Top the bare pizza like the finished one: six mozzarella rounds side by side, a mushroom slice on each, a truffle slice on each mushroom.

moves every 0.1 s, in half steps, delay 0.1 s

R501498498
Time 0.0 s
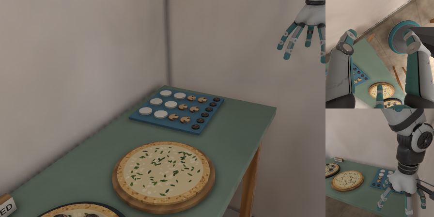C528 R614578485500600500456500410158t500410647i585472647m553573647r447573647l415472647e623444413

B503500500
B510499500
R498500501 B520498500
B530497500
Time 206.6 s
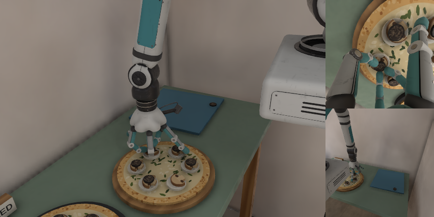C528 R482634431500600500450500414022t500481632i606465635m511515632r489515632l393466635e515475422

hold
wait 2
R505500503
hold
hold
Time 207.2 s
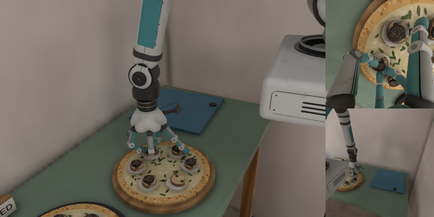C528 R482635432500600500450500414022t500481632i606465635m511515632r489515632l393466635e515476422

hold
R502496501i502500498r500501500l498499498
R502494501t500497500i505499495m502502500r498502500
R502490501t500494500i506498494m504505500r497505500
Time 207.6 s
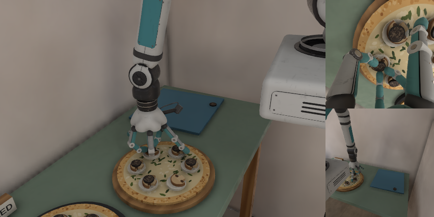C528 R482634432500600500450500414022t500481632i605466636m511515632r489516632l394466635e515475422

R502486501t500493500m504506500r496505500l497499497
R506476507
R515466517500502500500i506498495
R529464538500504500500
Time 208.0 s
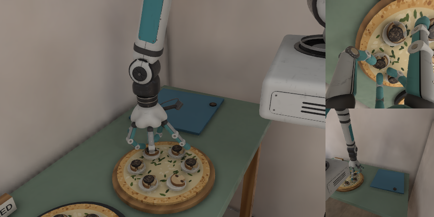C528 R484629433500600500449500414036t500474632i608465634m515521632r485521632l395466636e518471423

R545468558500506500500l495498496
R556476576i504499496
R563482584500504500500
R566488588500506500500l496499496
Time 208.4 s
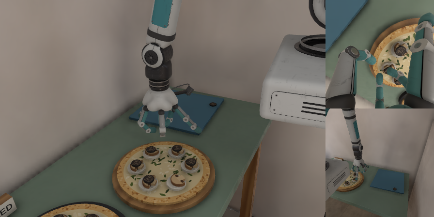C528 R495624448500600499446499416037t500473632i611464631m515521632r484521632l391465633e527466432

R564490588502506499500l496499496
R566494588502504499500i503499497
R566496588500504500500l498499498
R566498589500506500500
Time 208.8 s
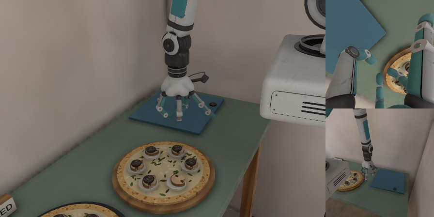C528 R507623465499600500443499418037t500473632i611464631m515521632r484521632l391465633e534465441

R566500589502506499500
R566500588501504498500l496499496
R566502588501504498500
R566504588502506499500
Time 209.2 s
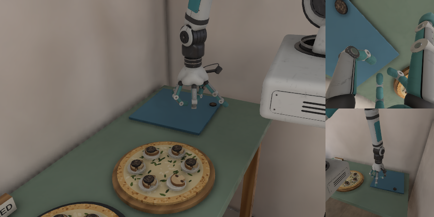C528 R523623488500600499440499420037t500473632i612464630m515521632r484521632l391465633e546467456

R565506586
R565510586500504500500
R563516584502506499500
R553524572502506499500
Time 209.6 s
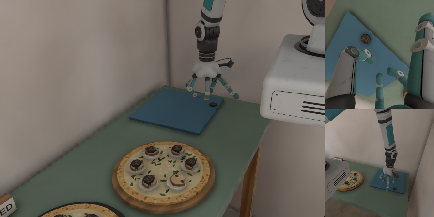C528 R535625504499600499437499422037t500473632i612464630m515521632r484521632l392465633e554470463

R543528557502504499500
R529528536502504499500
R516526519
R506518507500502500500
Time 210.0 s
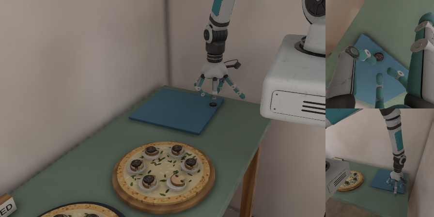C528 R543632516499600500435499424037t500473632i612464630m515521632r484521632l392465633e560478471

R502510499
hold
R501500498502500499500
R501498498
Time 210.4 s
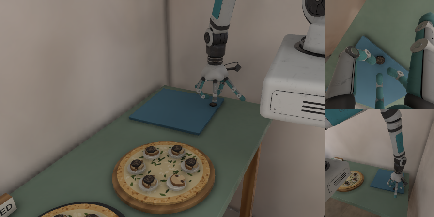C528 R544634516500600500434499425037t500473632i612464630m515521632r484521632l392465633e560480473

hold
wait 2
R499498496
hold
R501498496
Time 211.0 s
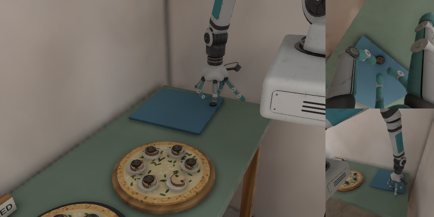C528 R543634516500600500434500425037t500473632i612464630m515521632r484521632l392465633e559480473

hold
hold
hold
R499516498
R499532498
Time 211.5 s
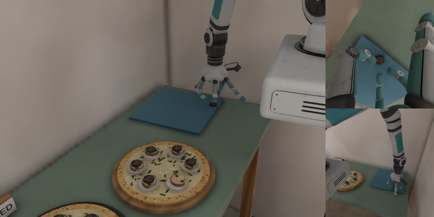C528 R543634516500600500434500425037t500473632i612464630m515521632r484521632l392465633e559480473

R499534498
R499524498
R501518498
R501514498
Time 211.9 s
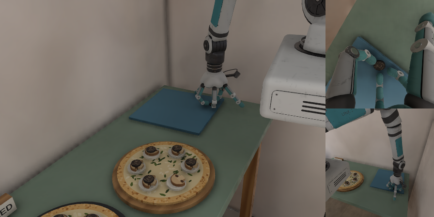C528 R543642516500600500434500425037t500473632i612464630m515521632r484521632l392465633e558486476

R501508498
Rt500500501m500500501l495498495
Ri501500499l496498496
Rl497499497
Ri499500500l499500499
hold
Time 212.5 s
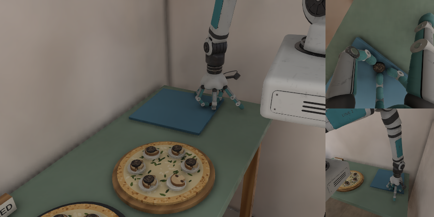C528 R543643516500600500434500425036t500474632i611464631m515521632r485521632l390464632e558487476

hold
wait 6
R501500498
R501498498
hold
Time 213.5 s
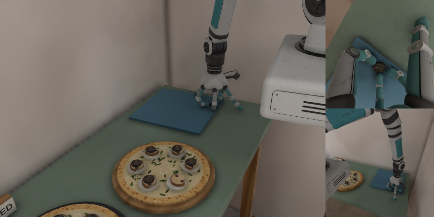C528 R543642516500600500434500425036t500474632i606465635m515521632r484521632l391465633e558487476

R501496498t500501500i504499497r501500500
hold
R500496500m500499500
R500496500r500499500l498499498
Rt500501501i504499496m499499500r500499501l495498496
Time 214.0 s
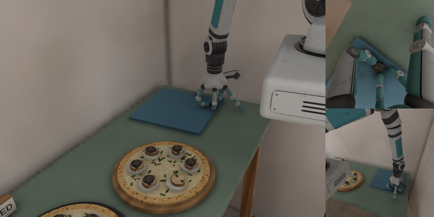C528 R543642516500600500434500425035t500475632i609465633m515521633r485521632l392465634e558487476

R501496498t500504500m497496500r502497501
R501494498t500508500m495494500r504494500
Rt500505500m497496500r503496500
Rt500504500m497496500r503496500
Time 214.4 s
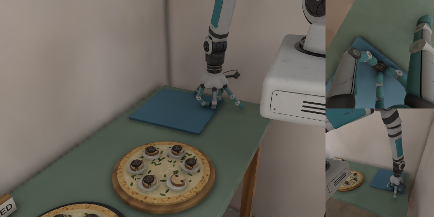C528 R543642516500600500434500425028t500479633i609465632m513517633r487518633l388463630e558486476

R501498498t500505500m497496500r503496500
Rt500501499m499499499r501499499
Rt500501499i502499498m499499499r501499499l502501502
Rt500501499m499498499r501499499l503501503
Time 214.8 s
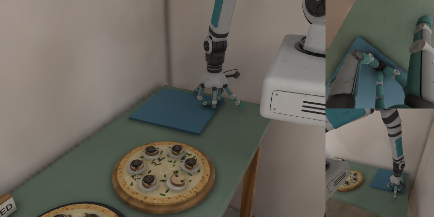C528 R543641516500600500434500425018t500484633i609465633m510514633r490514633l387463629e558486476

R501494498
R501486498t500501500i502499498l502501502
R501478498
R501474498
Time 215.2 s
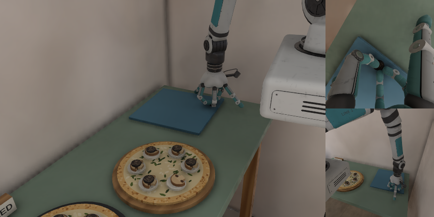C528 R543640516500600500434500425015t500484632i609465633m509512632r491513632l390464632e558485475

R502476499t500501501i504499496r501499501l497499497
Rt500501500i503499497r500500501l498499498
Rl500500499
R499498498r500499500l498499499
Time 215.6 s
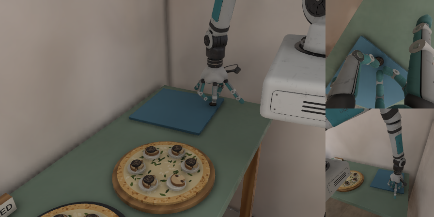C528 R543636516500600500434500425014t500485632i609465633m509512632r491513633l389464631e559482474

hold
Rt500497501m502502501r499502500
R501494498500504500500t500493501m504505501r497505500
R502490499500508500500t500490500m505508500r495508500
